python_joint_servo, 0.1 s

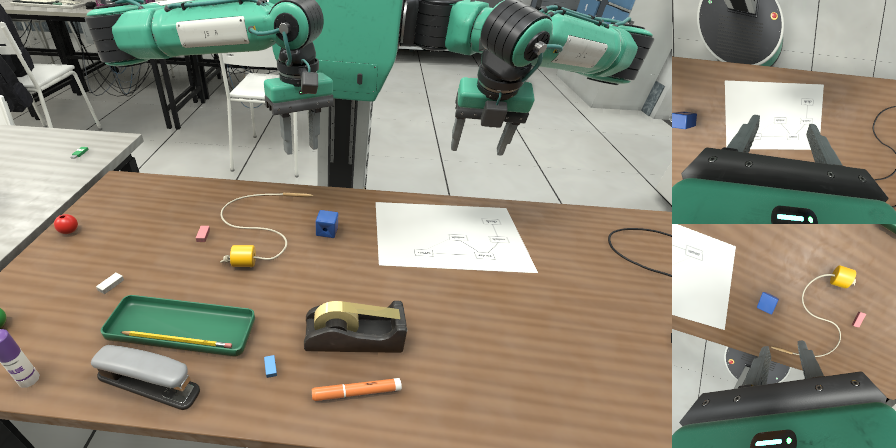R joints 92 17 -81 99 93 -98 47, 531 14 178, 1 1 -100, 59 -81 0, 40. L joints 90 59 -78 106 106 -113 50, 499 336 197, -28 1 -96, 1 100 0, 70. Torso joints 505. Base. Camera 1204 195 525, -78 -13 -61, -18 98 2
right.servo_j([1.605, 0.298, -1.421, 1.731, 1.618, -1.714, 0.812])
right.gripper.move(0.040)
left.servo_j([1.576, 1.033, -1.355, 1.843, 1.852, -1.975, 0.877])
left.gripper.move(0.070)
torso.move(0.505)
base.move(0.000, 0.000, 0.000)

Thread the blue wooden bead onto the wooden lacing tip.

right.servo_j([1.574, 0.347, -1.438, 1.813, 1.601, -1.684, 0.641])
left.servo_j([1.682, 0.902, -1.548, 1.762, 1.946, -1.901, 0.920])
torso.move(0.503)
